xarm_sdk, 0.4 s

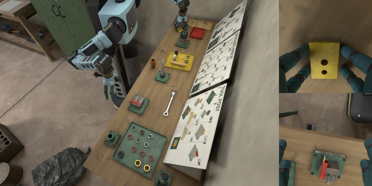R 122 -481 1017, 0 0 -100, 0 100 0, 112, tips 19 -66 131, 19 66 131, -19 66 131, -19 -66 131. L 430 388 875, 0 0 -100, 93 37 0, 46, tips 19 30 131, 19 -31 131, -19 -31 131, -19 33 131. Base. Camera 472 -933 1741, -22 52 -83, 96 26 -9
right.set_servo_cartesian([122.4, -481.1, 1017.4, 179.9, -0.1, -180.0])
right.set_gripper_position(850)
right.move_thumb(18.6, -66.0, 131.1)
right.move_index(18.6, 65.9, 131.1)
right.move_middle(-18.6, 65.9, 131.1)
right.move_ring(-18.6, -65.9, 131.1)
left.set_servo_cartesian([430.2, 388.1, 874.8, 180.0, 0.0, 111.7])
left.set_gripper_position(347)
left.move_thumb(18.5, 30.3, 131.3)
left.move_index(18.6, -31.5, 131.4)
left.move_middle(-18.6, -31.3, 131.3)
left.move_ring(-18.6, 32.6, 131.5)
base.move(0.0, 0.0, 0.0)

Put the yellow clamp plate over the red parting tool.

right.set_servo_cartesian([122.4, -481.2, 1017.4, 179.9, -0.1, -180.0])
right.move_thumb(18.6, -65.8, 131.2)
right.move_index(18.6, 65.7, 131.2)
right.move_middle(-18.6, 65.7, 131.2)
right.move_ring(-18.6, -65.7, 131.2)
left.set_servo_cartesian([429.4, 387.9, 873.1, 180.1, 0.0, 111.6])
left.set_gripper_position(188)
left.move_thumb(18.5, 16.9, 128.5)
left.move_index(18.6, -13.6, 127.0)
left.move_middle(-18.6, -13.8, 126.9)
left.move_ring(-18.6, 13.3, 127.1)
base.move(0.0, -0.1, 0.0)
